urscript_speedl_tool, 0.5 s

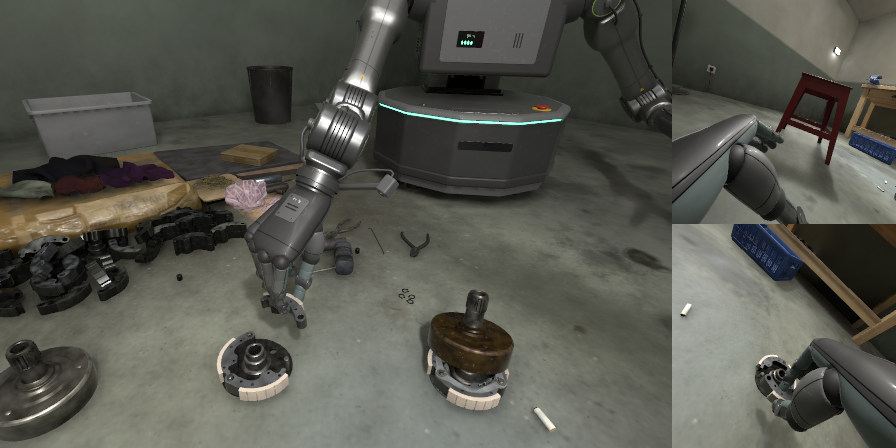R -58 348 414, -5 100 3, -60 -1 -80, 3, tips 18 42 148, 18 72 149, 8 53 75, -12 51 67, -26 49 61. L 817 271 670, -68 47 -56, -47 31 83, 114, tips 18 13 147, 25 -124 148, 5 -124 149, -15 -125 145, -33 -123 122. Camera 432, 1 47 88, 100 -2 0

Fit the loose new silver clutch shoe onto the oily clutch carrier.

speedl(in_tool([0.015, 0.032, 0.043, -0.27, 0.06, 0.39]), a=5) # right
rq_move(255) # right
set_thumb([0.000, 0.000, 0.000]) # right
set_index([0.000, 0.000, 0.000]) # right
set_middle([0.000, 0.000, 0.000]) # right
set_ring([0.000, 0.000, 0.000]) # right
set_little([0.000, 0.000, 0.000]) # right
speedl(in_tool([0.000, 0.000, 0.000, 0.00, 0.00, 0.00]), a=5) # left
rq_move(0) # left
set_thumb([0.000, 0.000, 0.000]) # left
set_index([0.000, 0.000, 0.000]) # left
set_middle([0.000, 0.000, 0.000]) # left
set_ring([0.000, 0.000, 0.000]) # left
set_little([0.000, 0.000, 0.000]) # left
